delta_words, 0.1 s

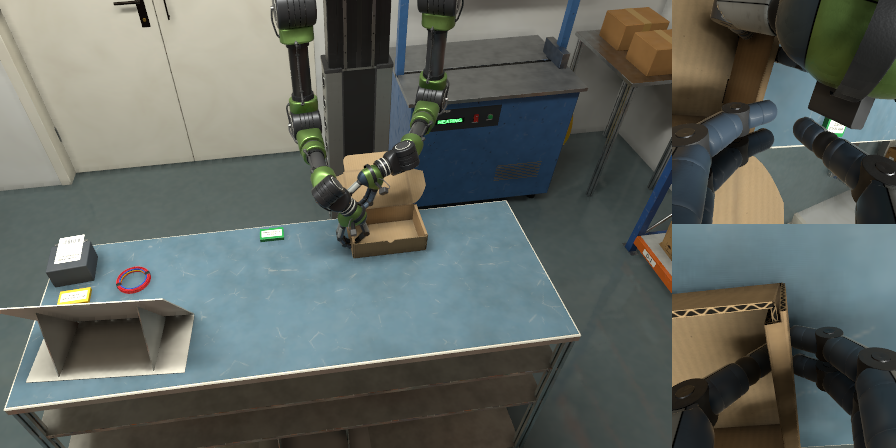R 21 1222 1191, 0 100 0, -99 0 -12, 3, tips 0 -10 142, 12 11 145, -12 11 145. L 21 1131 1259, -54 79 -29, -73 -61 -30, 12, tips 0 15 146, 12 -14 146, -12 -14 146. Base. Camera 2055, -2 69 72, 100 3 0

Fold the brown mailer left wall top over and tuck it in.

R right 0 close 3t500517492i500479488m500478488 L left 21 down 12 away 1 tipaway 0 open 1t500500500i500500500m500500500 B500500500
